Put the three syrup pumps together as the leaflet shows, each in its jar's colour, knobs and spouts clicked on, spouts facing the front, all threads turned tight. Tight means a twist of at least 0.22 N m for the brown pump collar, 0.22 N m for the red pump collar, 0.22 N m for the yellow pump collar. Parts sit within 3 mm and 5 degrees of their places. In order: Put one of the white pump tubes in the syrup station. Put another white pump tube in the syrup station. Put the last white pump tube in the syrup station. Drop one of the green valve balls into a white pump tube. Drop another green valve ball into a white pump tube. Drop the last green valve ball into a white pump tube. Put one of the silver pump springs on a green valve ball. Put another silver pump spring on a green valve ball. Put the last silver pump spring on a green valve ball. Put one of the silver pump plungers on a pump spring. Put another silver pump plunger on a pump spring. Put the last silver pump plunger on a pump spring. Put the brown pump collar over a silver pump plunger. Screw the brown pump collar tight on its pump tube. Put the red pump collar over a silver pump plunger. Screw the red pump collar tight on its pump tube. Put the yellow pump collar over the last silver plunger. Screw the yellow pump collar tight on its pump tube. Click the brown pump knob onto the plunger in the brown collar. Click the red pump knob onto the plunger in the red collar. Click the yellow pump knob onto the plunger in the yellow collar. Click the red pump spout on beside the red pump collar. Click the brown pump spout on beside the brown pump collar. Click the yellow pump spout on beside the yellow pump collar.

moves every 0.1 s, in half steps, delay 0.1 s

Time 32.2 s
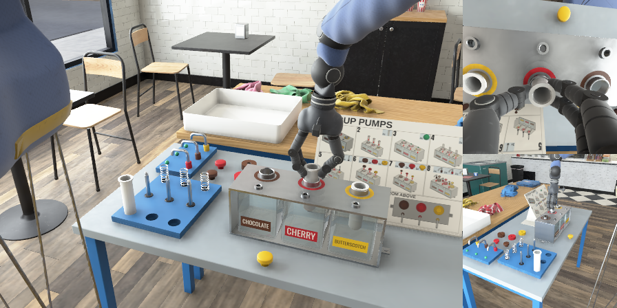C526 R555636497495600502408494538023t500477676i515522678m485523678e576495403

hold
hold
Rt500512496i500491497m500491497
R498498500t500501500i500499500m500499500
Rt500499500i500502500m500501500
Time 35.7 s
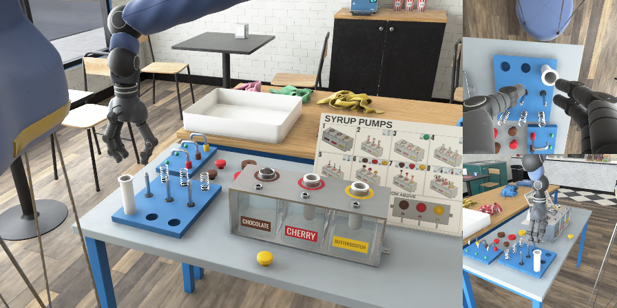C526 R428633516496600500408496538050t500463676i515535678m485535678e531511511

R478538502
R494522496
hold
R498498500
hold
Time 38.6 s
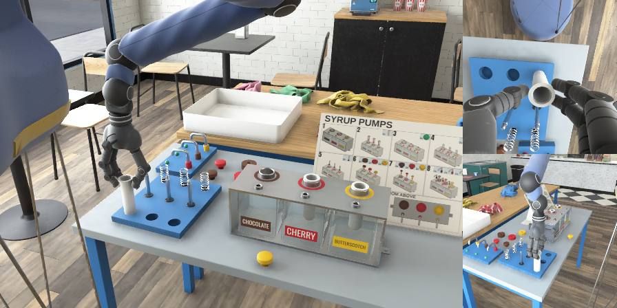C526 R425650516496600501408496538034t500471676i515528678m485527678e528523510

Rt500504500i500496500m500496500
Rt500504500i500496500m500496500
Rt500499500i500496500m500501500
Rt500504499i500498500m500497499
Rt500513496i500492498m500490497
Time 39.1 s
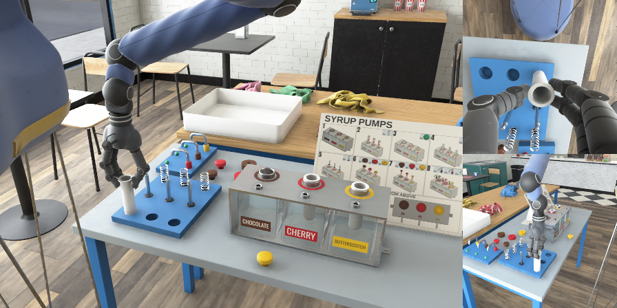C526 R425650516496600501408496538028t500473677i515523678m485524678e528523510

Rt500518494i500489496m500487496
R498494498i500488496
R498478498t500516494i500487496m500486496
R502458498
R516438497
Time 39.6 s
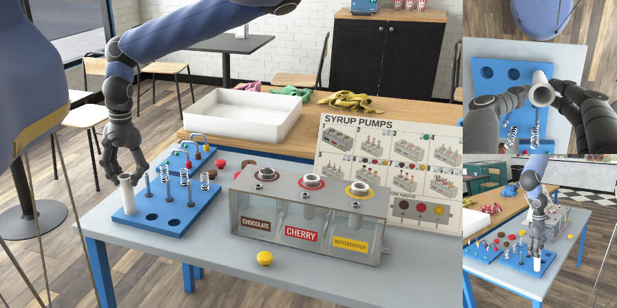C526 R426645516495600501408495538024t500476676i515523678m485523678e529520510

R532426495t500517493i500487495m500486495
R556426496t500519492i500485494m500484494e559432457
R576432494t500522491i500483494m500482494
R588438493i500482494m500481493
R592444491498500498500t500522491
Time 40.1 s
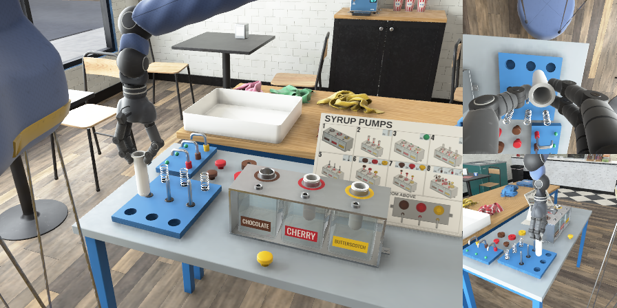C526 R442627515495600501408495538023t500476676i515522677m485523678e545504497

R594450493
R596454492e570456396
R596458492e568460390
R596460492e559464389
R598462492e553468387
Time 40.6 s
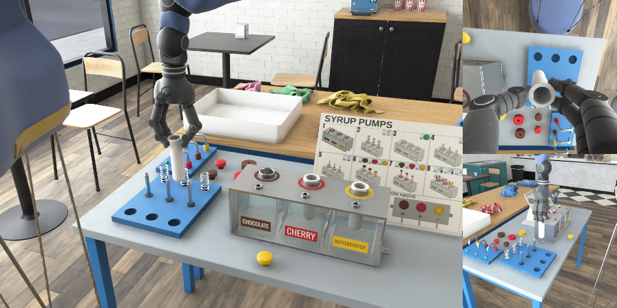C526 R469616513496600501408496538023t500477676i515522678m485523678e563493470

R600462492e547474386
R600464492e541482384
R600466492e533484389
R600468492e530486391
R600470492e524492396
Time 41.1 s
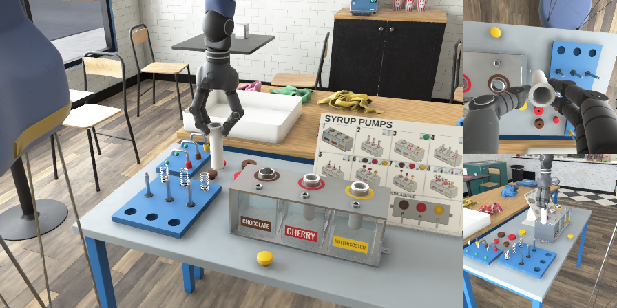C526 R497607511495600501408495538023t500477676i515522678m485523678e573487440

R602472494e519494404
R600480492e513498415
R592492493e510502427
R576504494
R548514496
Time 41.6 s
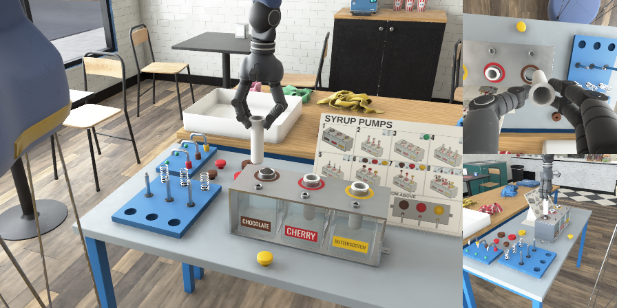C526 R523604509495600501408495538023t500476676i515522678m485523678e576487419

R522522496
R504516498
hold
R496496498500500500500
hold
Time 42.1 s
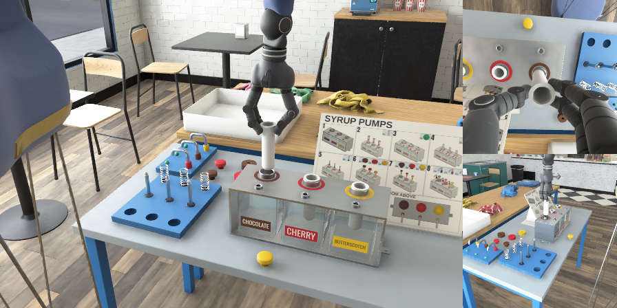C526 R526607509496600500408496538023t500476676i515522678m485523678e576488418

hold
R496504500502500500500
R494512500504500502500
R496518498
R496520496502500500500
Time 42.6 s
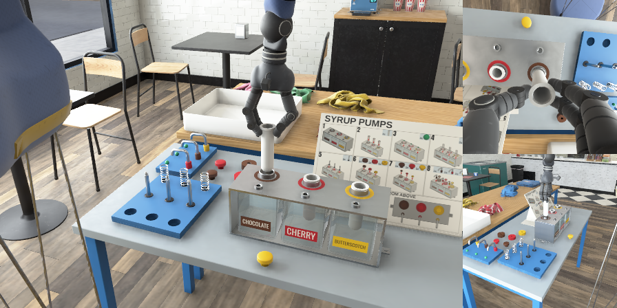C526 R526610509495600502408495538023t500476676i515522678m485523678e576489417

R496526498
R498532498
R496548498
R496562498e499514516
R498572498e498518520
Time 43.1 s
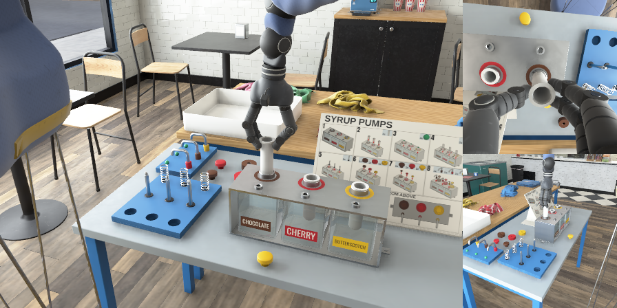C526 R526622509495600502408495538023t500476676i515522678m485523678e576492421

R498570498e498518520
R498558498
R496540498
R496518496
hold
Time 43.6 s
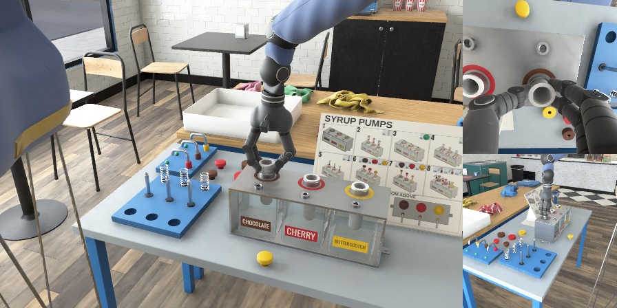C526 R526636509495600502408495538024t500476676i515522678m485523678e575496426

R498498498
hold
Rt500517493i500487495m500487495
Rt500509499i500493499m500493499
Rt500483507i500514504m500514504
Rt500453507i500541506m500541506
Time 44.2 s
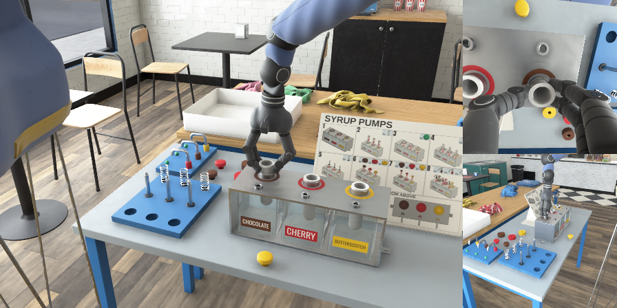C526 R526636509495600502408495538025t500475677i515523678m485523678e575496426

Rt500438500i500561501m500561501
Rt500455495i500543498m500543498
Rt500476494i500526495m500526495
Rt500489496i500514495m500514495
Ri500510497
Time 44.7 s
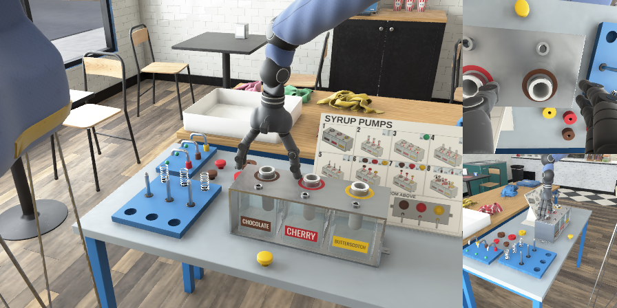C526 R526636509495600502408495538149t500412678i515583680m485583681e575496426

Rt500496498m500505498
hold
R498498498t500497499
Rt500498499
hold
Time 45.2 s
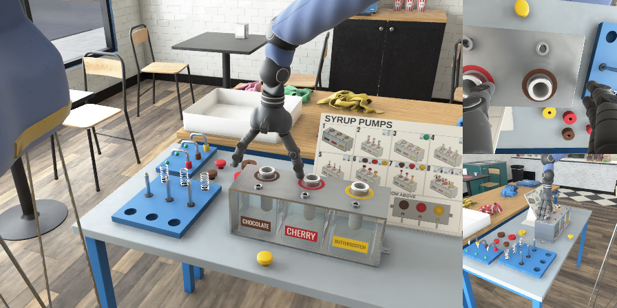C526 R526636509495600502408495538152t500409677i515591678m485590678e575496426

hold
hold
hold
R498474498t500503499i500496500m500495500
R494452500500504500500t500511500i500488500m500488500
R483442511500512500500t500512500i500488500m500488500
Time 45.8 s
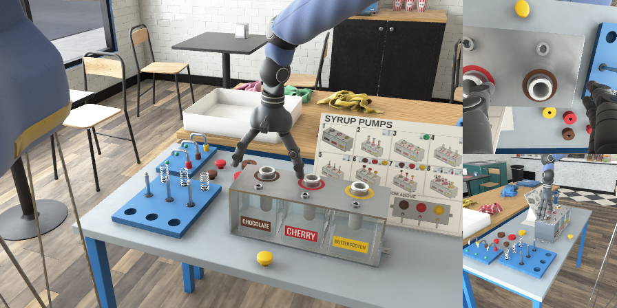C526 R526633509495600502408495538152t500411677i515588678m485587678e576495424

R468444527500518500500t500511500i500489500m500489500
R448454548498524500500t500508500i500489500m500489500
R431468566498530500500t500506500i500489500m500489500e485490591
R420482575498532498500t500506500i500489500m500489500e480494608
R420488575498532498500t500506500i500489500m500489500e474502608
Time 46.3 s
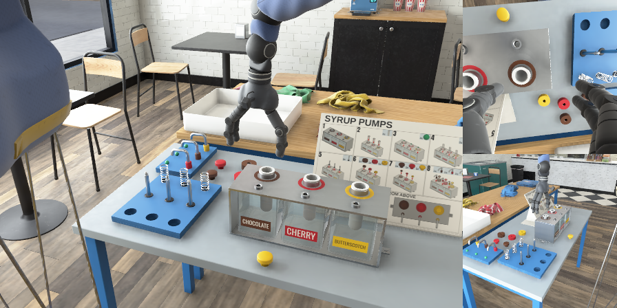C526 R514622521496600503418495557118t500427677i515568678m485567678e573492442

R419494571498532500500t500507500i500489500m500489500e470504605
R419498571500532500500t500508500i500489500m500488500
R419502571500532500500t500509500i500489500m500488500
R419504571500532500500t500509499i500489497m500488495
R421506572500530498500t500509500i500488492m500488490e452514598
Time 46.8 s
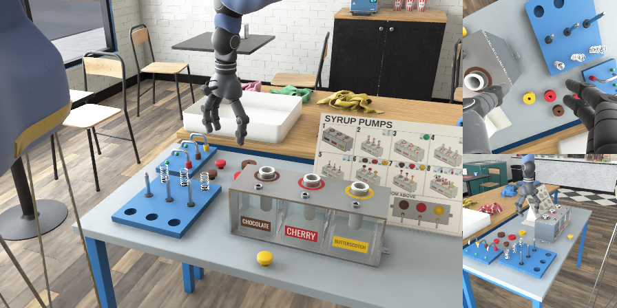C526 R493622541497600502439496579089t500438677i515551678m485550678e562495471

R421508572500530498500t500509500i500488487m500487483e447510596
R419510573500532500500t500509500i500488485m500489487e443520591
R419512573500532500500t500511493i500489490m500490493e442522585
R421516570500532500500t500512488i500490495m500490498e438528581
R423520570502532500500t500512484i500491498m500494499e436528577
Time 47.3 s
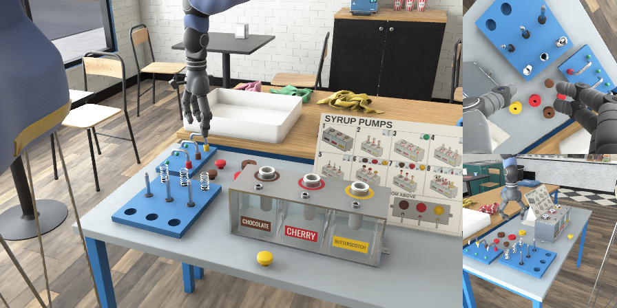C526 R472626561498600501465498594054t500455673i515531661m485530661e546499497

R423524570502532498500t500512488i500494499m500494499
R425532568500530498500t500509494i500495500m500496500
R425536566500530500500t500507498
R429546562502532500500t500505500
R434554559502532500500t500504500m500499500e424548554
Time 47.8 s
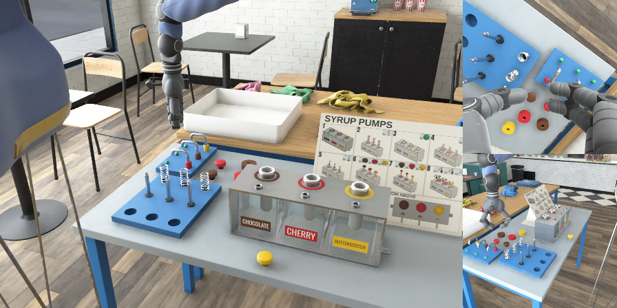C526 R452635580499600500495500600030t500471658i515523660m485523660e526509516

R440564555500532498500t500503500
R447576546502532498500t500505498i500497498m500497498
R455586538502530500500t500501500i500499500m500499500
R470590526502530500500t500504499i500496499m500497499e445568516
R481588516502528500500t500501501i500501501m500501501e454564508
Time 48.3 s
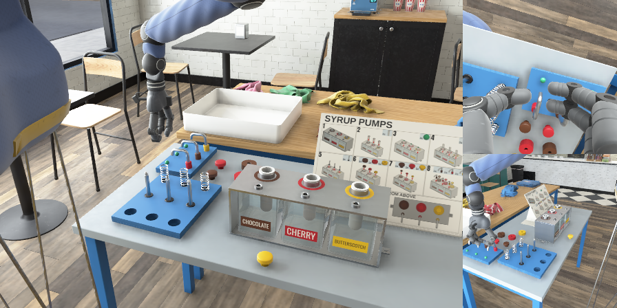C526 R438655594499600499524501597023t500476658i515521659m485521660e506525526

R491570507502520500500e470554500
R496548500502512500500e482538497
R500524496502506498500
R500506498
R500498498502500500500
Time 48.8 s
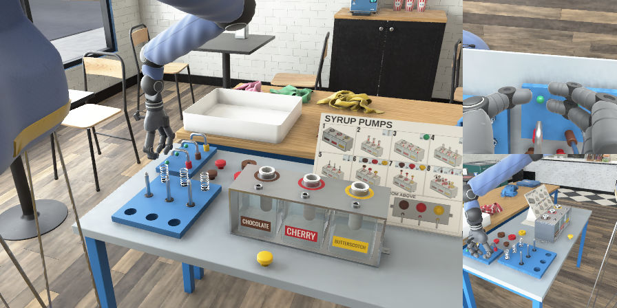C526 R436669595500600499538500593022t500477659i515522660m485521660e501533526

hold
R500498498
R506504496
R513512493
R517522493
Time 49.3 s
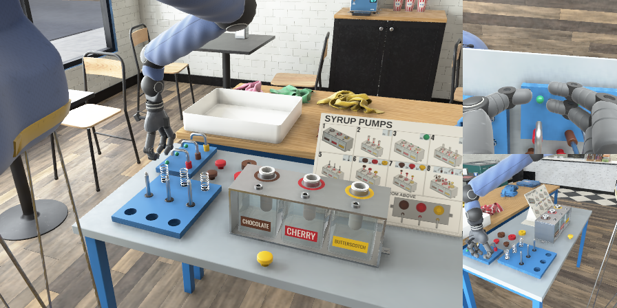C526 R437670595500600500538500593022t500477659i515522660m485521660e503534525

R517526493
R510524495
R502516498
R498508498
hold
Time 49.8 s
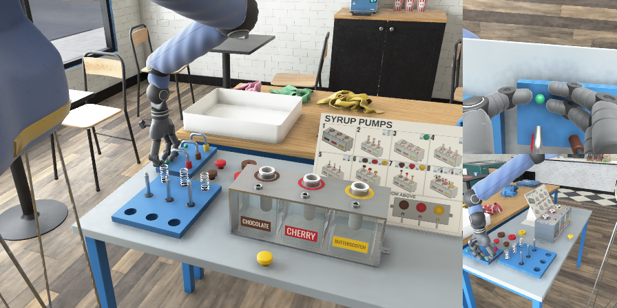C526 R440677594500600500538500593022t500477659i515522660m485521660e503537524

Rm500501500
Ri500501500
Rt500504500i500496500m500496500
Rt500505500i500495500m500495500
R498498498500498500500
Rt500503500i500495500m500495500
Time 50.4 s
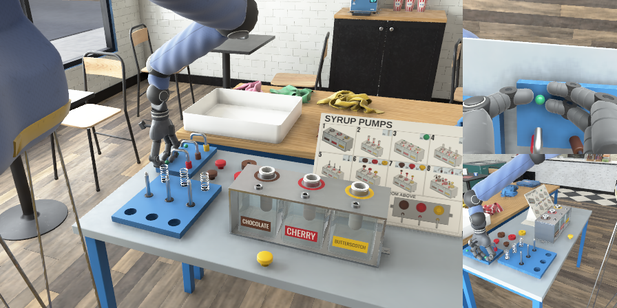C526 R440677594500600500537500593015t500481658i515518660m485518660e503537524

Rt500503500i500495500m500495500
Rt500503500i500495500m500499500
Rt500504500i500495500m500501500
Rt500501500i500495500
Rt500498500i500495500
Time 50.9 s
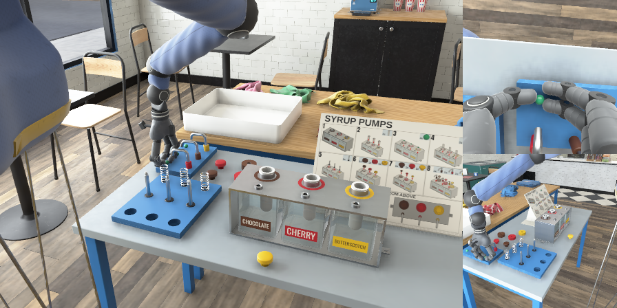C526 R440677594500600500537500593006t500485659i515511660m485516660e503537524

Rt500500499i500501500m500499500
Rt500503498i500500499m500497499
Rt500505497i500499498m500496498
Rt500505498m500496498
Ri500498499m500495498
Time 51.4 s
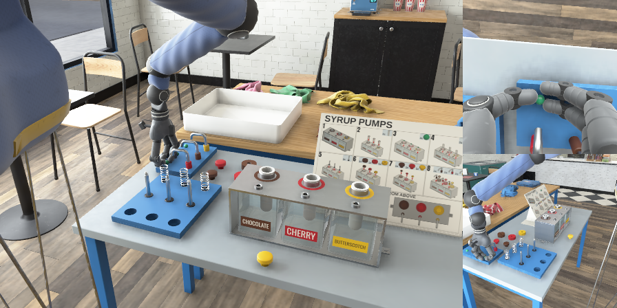C526 R440677594500600500537500593004t500486657i515508658m485516659e503537524

hold
R498496500i500498500
R492484501
R488472503t500504498
R488462503m500494498e499476510
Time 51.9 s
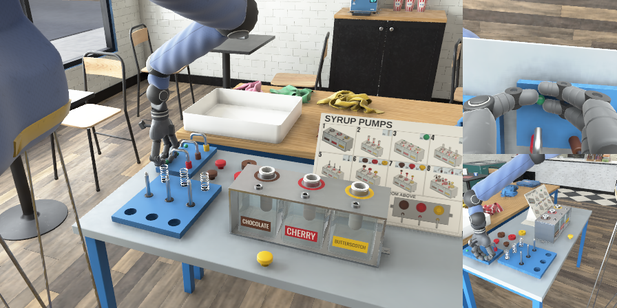C526 R439675594500600500537500593002t500486658i515506658m485516660e503536524

R490454501
R494440500
R498428498
R500408500
R500396498e520444504
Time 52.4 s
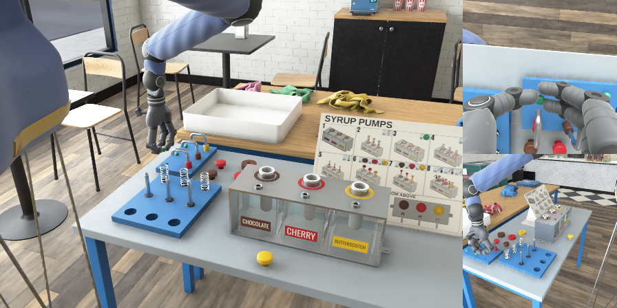C526 R438660595500600501537499593002t500486658i515506658m485515660e508526525

R500390498e519436507
R500390498e516442505
R500388496e516442503
R502388496e516442501
R506388494e520440496
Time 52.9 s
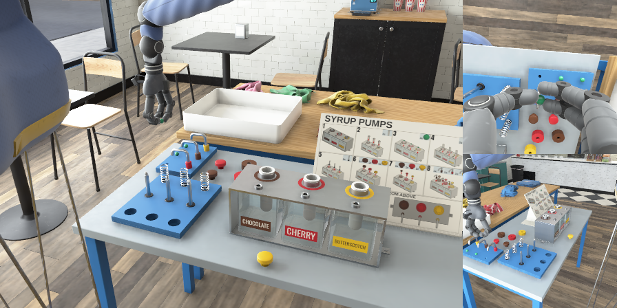C526 R439631594500600501537499593002t500486658i515506658m485515660e515509524

R506390494e518436497
R509394491e510408503
R511404489
R513422487e506390496
R519448482e504398494
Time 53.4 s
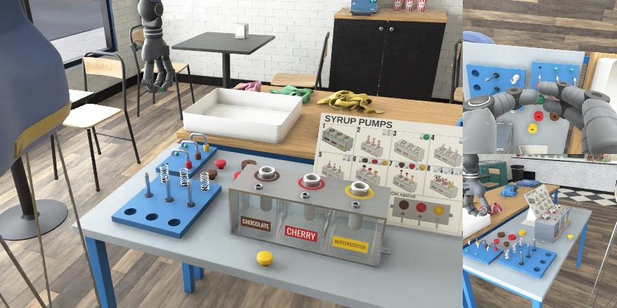C526 R442604592500600501537499593002t500486658i515506658m485515660e519486523

R527470480e515442485
R534496471e530490476
R549506460e542506467
R562512451e553508456
R572516442e562510445
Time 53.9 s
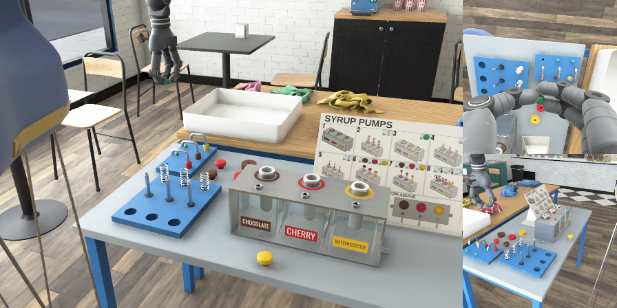C526 R452600584500600500537500593002t500486658i515506658m485515660e529478514

R577516436500502500500e569514434
R581516433e567512431
R583520433e568514424
R583518435e562512425
R581518435
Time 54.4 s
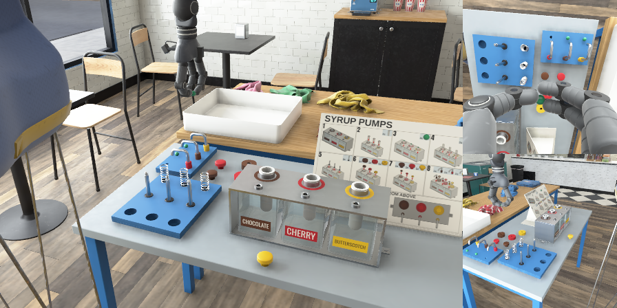C526 R474606567500600501537500593002t500486658i515506658m485515660e547480495

R581518435
R583518433
R583516433e549510414
R581518433
R581518433
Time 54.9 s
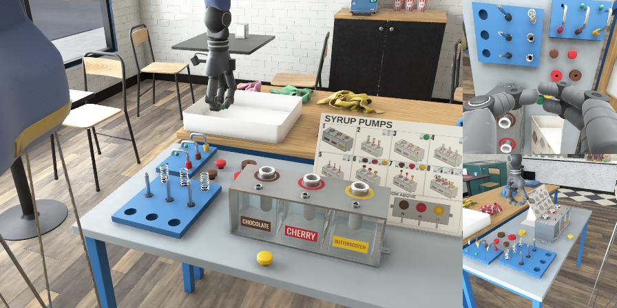C526 R497612550500600501537500593002t500486658i515506658m485515660e562483471

R581516435
R583518433498500498500
R583518433
R581518433
R581518435e527512406
